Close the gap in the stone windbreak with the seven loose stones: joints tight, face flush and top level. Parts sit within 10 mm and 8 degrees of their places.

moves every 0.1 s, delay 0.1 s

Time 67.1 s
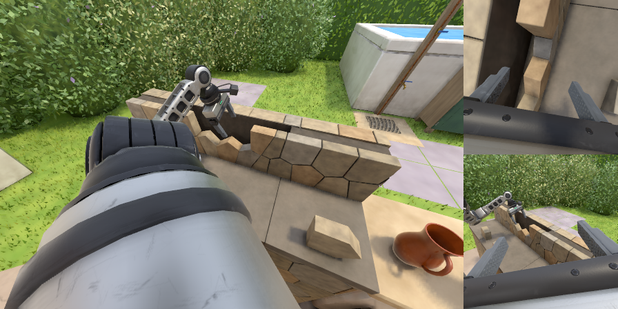C543 R590512252463507593587467537110e590568166 L498585385539590519467533411094e438574327 E563543

L472512492511497513500
L472512492510497514500
L472512492509497515500
L473511491508497516500
L473510490506497516500e484492484
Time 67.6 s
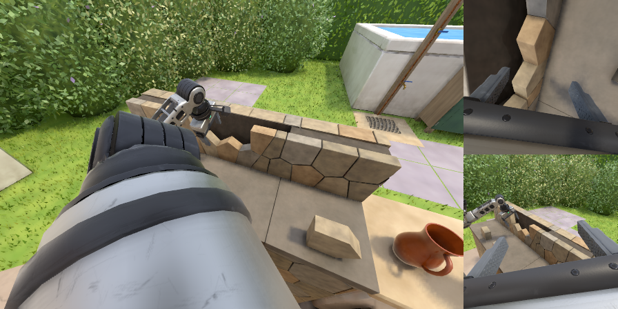C543 R590512252463507593587467537110e590568166 L482591381515590541462543418094e429576313 E563543

L472510490505497517500
L471511490503497517500
L471511489501496517500
L471511488500495517500
L470511488499495517500e489487495
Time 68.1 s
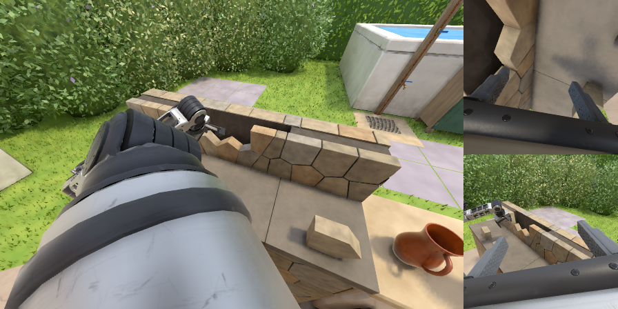C543 R590512252463507593587467537110e590568166 L466597375483586548454536419094e422572306 E563543

L468512486497495517500e489486496
L466513485496494517500e491489495
L462514483495494516500e492493490
L459515482494494515500e495501482
L459516481494494513500e500509475
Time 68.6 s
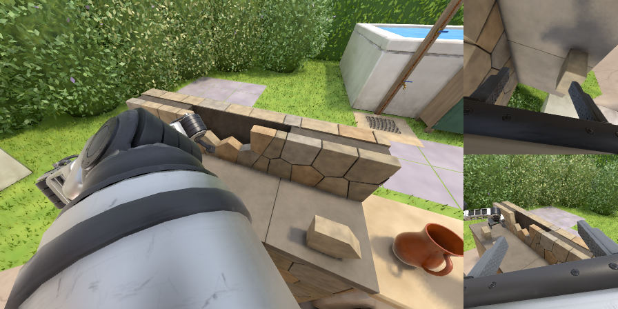C543 R590511252463507593587467537110e590568166 L448604367452578540454517413094e416566301 E563543

L462515481494495511500e504514471
L469512485496496508500e505514474
L479508490497497505500e505511481
L490504495e503506491
L497501499500500501500
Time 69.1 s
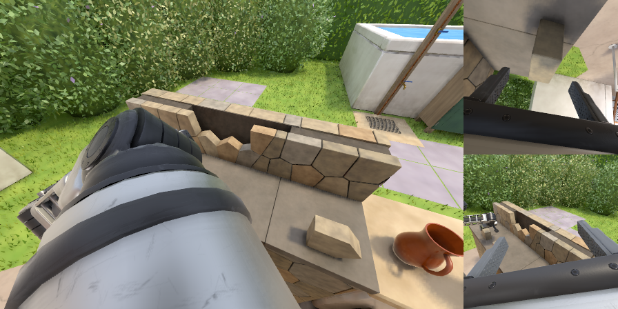C543 R590511252463507593587467537110e591568167 L429611359436571528460500408094e418572288 E563543

L500500500
hold
hold
L499501501
L495508503
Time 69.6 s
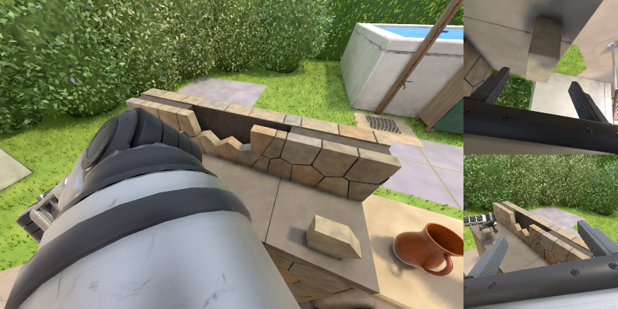C543 R590511252463507593587467537110e591568167 L429611358435571528460500408094e418572287 E563543

L489516506500499501500e506508495
L484525507e510513491
L482530508
L483529508
L485525507
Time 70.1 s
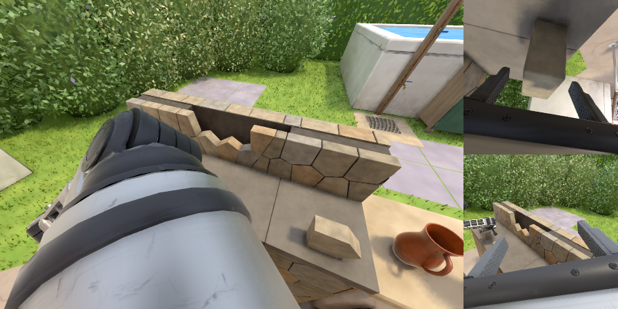C543 R590512252463507593587467537110e590568166 L421623362434570527461499408094e421576285 E563543

L489520505
L492514503
L496507502
hold
hold
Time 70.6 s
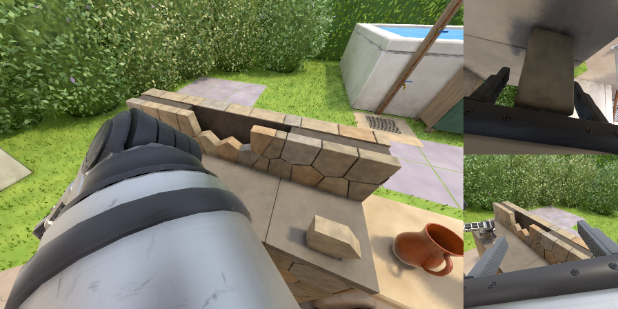C543 R590512252463507593587467537110e590568166 L416631364434570528461500408094e422578285 E563543

L500499500500500500460
L500500499500500500460
L500500500500500500460
L500500500500500500482
hold
